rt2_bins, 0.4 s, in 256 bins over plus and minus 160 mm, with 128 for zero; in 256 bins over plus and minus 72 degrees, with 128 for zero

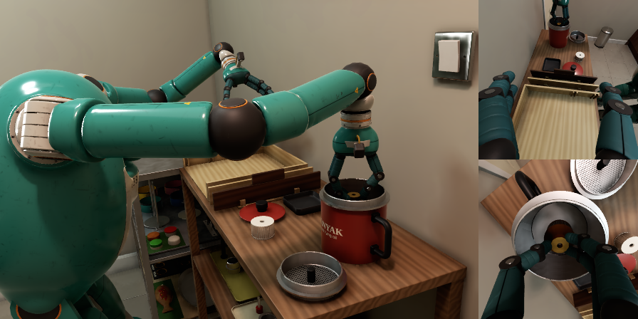R 600 -278 132, 1 0 -100, -93 37 -1, 18, tips 0 -17 145, 12 18 146, -12 17 146. L 520 216 273, 12 -82 -56, -99 -16 2, 126, tips 0 75 145, 12 -74 147, -12 -74 147. Camera 188 -981 479, 22 93 -31, 96 -25 -7

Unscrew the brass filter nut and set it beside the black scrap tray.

0 128 128 132 128 128 151 249 128 128 128 128 128 128 128 128 128 128 128 128 128 128 128 0 128 128 128 128 128 128 128 128 128
